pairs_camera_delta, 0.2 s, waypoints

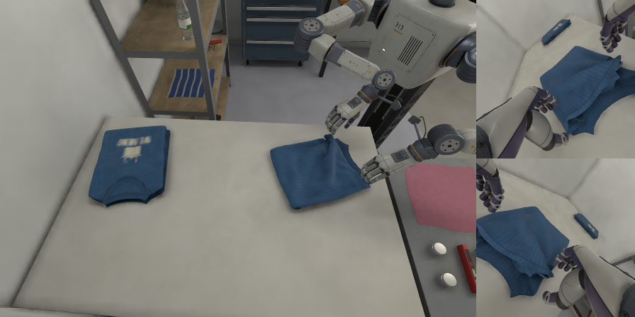R 413 -122 959, -7 57 82, -90 31 -29, 57, tips 15 11 124, 21 83 125, 4 83 125, -12 84 122, -28 85 110. L 486 48 843, -3 54 84, 99 -10 10, 57, tips 15 -11 124, 21 -83 126, 4 -83 125, -12 -83 121, -28 -85 109. Base. Camera 1641, -2 -54 -84

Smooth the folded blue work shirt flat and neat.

R: position x=+0 y=-1 z=-2 rotation rx=+0.1 ry=+0.7 rz=-1.1 grip=-1 thumb thumb_x=+0 thumb_y=+1 thumb_z=+0 index index_x=+0 index_y=-1 index_z=+0 middle middle_x=+0 middle_y=-1 middle_z=+0 ring ring_x=+0 ring_y=+0 ring_z=+0 little little_x=+0 little_y=-1 little_z=+0 | L: position x=+0 y=+0 z=+0 grip=+1 thumb thumb_x=+0 thumb_y=+1 thumb_z=+0 index index_x=+0 index_y=+0 index_z=+0 middle middle_x=+0 middle_y=+0 middle_z=+0 ring ring_x=+0 ring_y=-1 ring_z=+0 little little_x=+1 little_y=+0 little_z=+0 | base forward=+0 left=+0 turn_left=+0.0
